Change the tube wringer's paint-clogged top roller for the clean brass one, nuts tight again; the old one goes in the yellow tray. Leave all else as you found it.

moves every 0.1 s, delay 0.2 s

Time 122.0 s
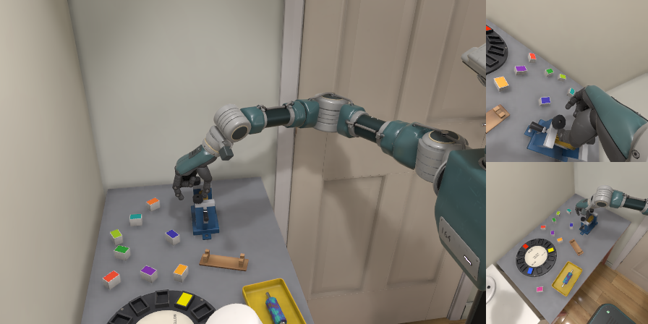C530 R472659474500600500400500491027t510518624i515576625m507544574r490540566l478539560e565622524

Rt507502500
Rt506503500
hold
Rt505504500
R499499493500498500500t504505500
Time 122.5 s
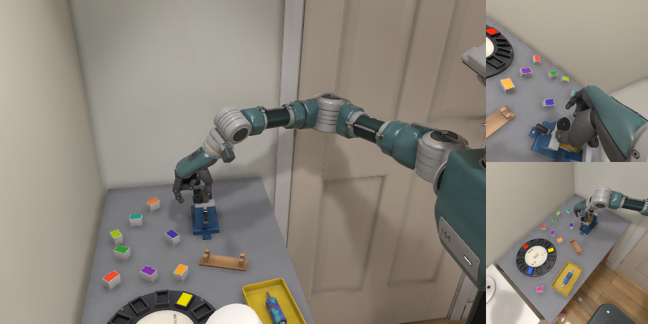C530 R472659472500600500401500489030t515514625i515576625m507544574r490540566l478539560e564622523

R496499485500496500500
R489500485500495500500t501505499
R484500492500495500500t499503499
R484499502500495500500t497499500
R487499510500495501500
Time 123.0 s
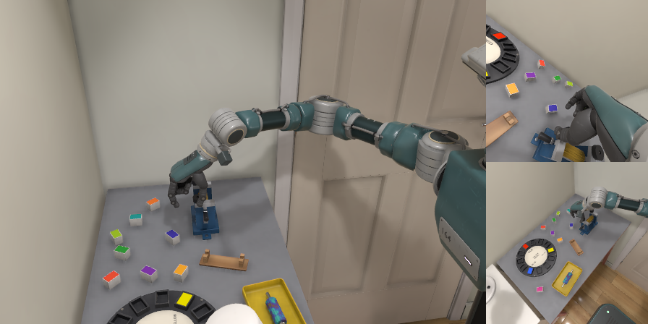C530 R470659468500600500401500484026t519519625i515576625m507544574r490540566l478539560e561622520

R493499515500495501500
R500500519500495500500t496497500
R509500519501495500500t494496500
R517501515500495500500t494493500e515496513
R521501504500495500500t496491501e515497512
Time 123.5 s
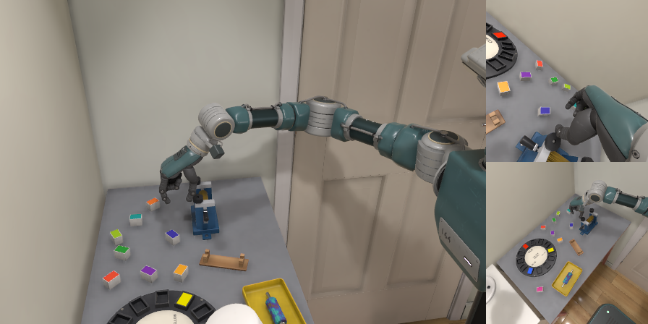C530 R464659473500600499403500474022t517523624i515576625m507544574r490540566l478539560e559623519

R520499493500495500500t498493501
R519499489501495500500t501499500
R518499493500495500500t502502500
R514499498500496500500
hold
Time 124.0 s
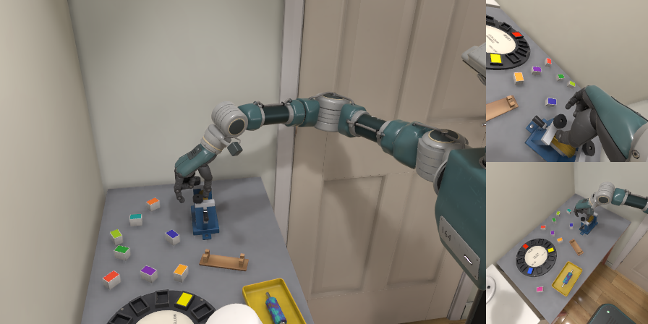C530 R473659474500600500406500466030t513515625i515576625m507544574r490540566l478539560e566622524

Rt501501500
hold
Rt501502500i500498500
Rt500508500i500493500
Rt500512500i500488500
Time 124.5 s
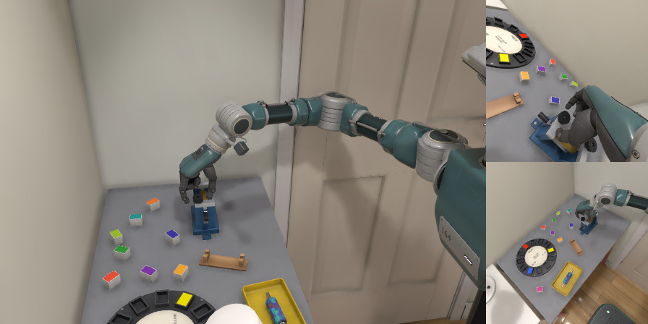C530 R475659473500600500407500463028t515517625i515576625m507544574r490540566l478539560e568622526

Rt500512500i500488500
Rt500511500i501489500
Rt501503499i501495499
Rt501513495i502486495m500500498r500500498l501501498
Rt503523491i504476490m500500497r500500497
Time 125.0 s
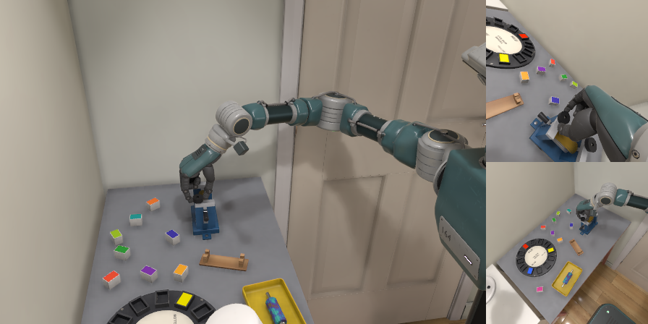C530 R475659473500600500407500463012t515528625i515566627m507544574r490540566l478539560e568622526

R502499499500501500500t502525491i504475490l501501497
R502499498500512500500i504475491m500500497r500500497
R502498498500525500500t502520494i504480493m500500497r500500497l501500498
R502498498500533500500t503522493i504478492m500500497l500500498
R501498499500535500500t505525491i505475490m500500497r500500497l500500498
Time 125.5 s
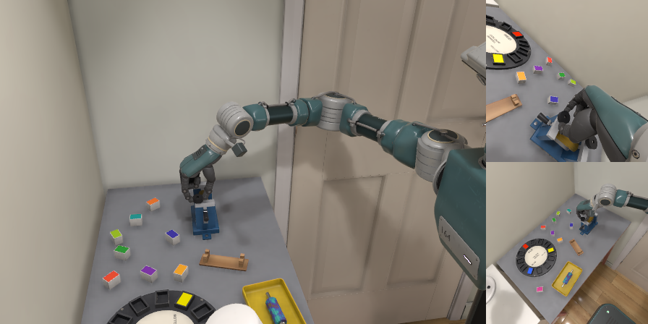C530 R475659474500600500405500469010t514529624i515565625m507544571r490540563l479540557e568622526

R501498499500536501500t507525491i504474490m500500497l500500498
R501498499500536501500t508525491m500500497r500501497l500501498e483498487
R502498498500535500500t509525491i496475489m500500497l500501498
R501498496500535500500t512524491i490477489m500500497r500501498l500501498
R501498496500536500500t516523491i489477488m500501498l500501498
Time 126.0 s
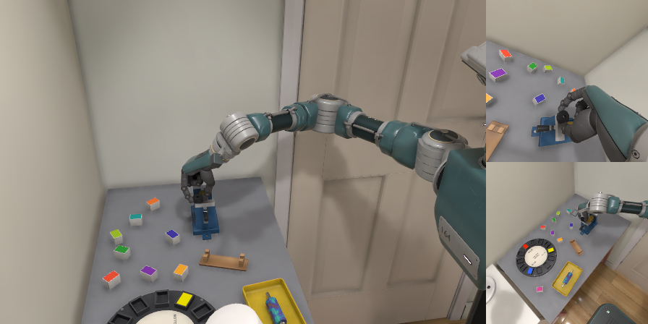C530 R475659474500600499407500536004t508533623i531559624m507544565r490541558l479541553e562622522

R501497497500536500500t519522491i491476487r500501499
R502498500500536499500t520524491i499475489e478498476
R503498500500535499500t518526490i503477491r499501499
R502498499500497500500
R502499499
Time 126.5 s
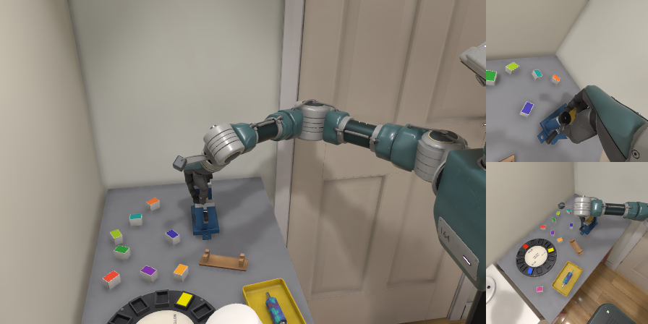C530 R475659474500600499446500584010t511529624i515563625m507545563r490542557l478542551e551622511

hold
hold
hold
R501498499t509523492i502480492r500501500
R501497499t504510498i500491498
